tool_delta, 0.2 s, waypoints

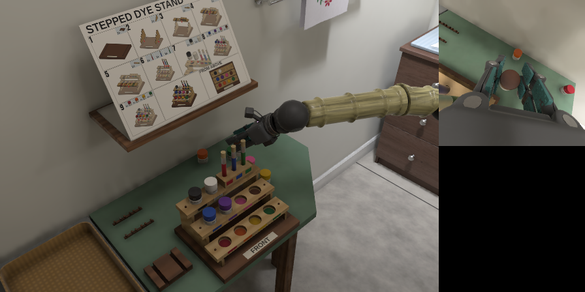R 24 794 999, -64 65 40, 54 2 84, 36. Base. Camera 976, -3 63 77, 100 4 0

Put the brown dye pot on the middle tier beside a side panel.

R462485429493501505496 B500500500
